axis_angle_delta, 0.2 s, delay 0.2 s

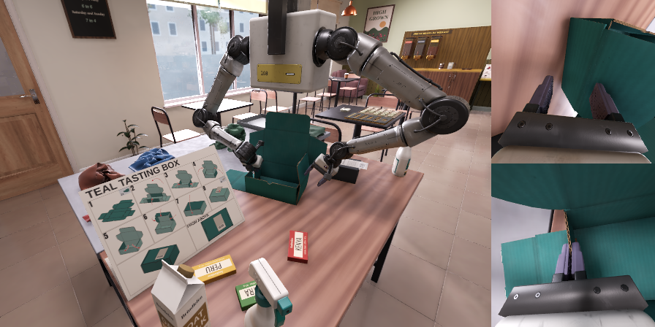R 103 -100 77, -62 -12 -78, -20 98 1, 2. L 76 196 109, 11 -54 -84, 17 -82 55, 62. Base. Camera 940 521 613, -69 -57 -44, -63 78 -3

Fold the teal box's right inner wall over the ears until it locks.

right position: 0.1 0.0 -0.6; rotation: 0.00 -0.91 -0.41 0.7; gripper: 0.0
left position: 1.1 -4.6 -0.9; rotation: -0.82 -0.18 0.54 0.9; gripper: 4.6
base: 0.0 0.0 0.0
